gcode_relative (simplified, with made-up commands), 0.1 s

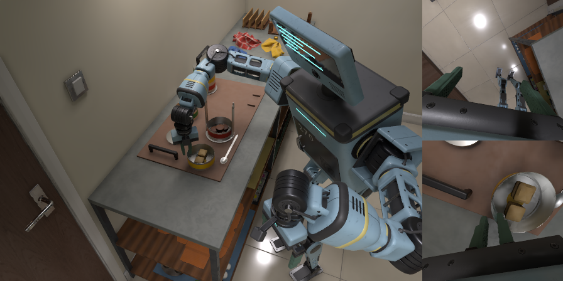R 529 -310 97, 0 0 -100, -98 18 0, 18. L 498 340 358, 0 0 -100, 0 -100 0, 110. Base. Camera 779 627 1077, -27 -67 -69, -92 40 -4

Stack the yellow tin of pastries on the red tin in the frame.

T1 G91 G1 X-0.3 Y-0.2 Z-9.0
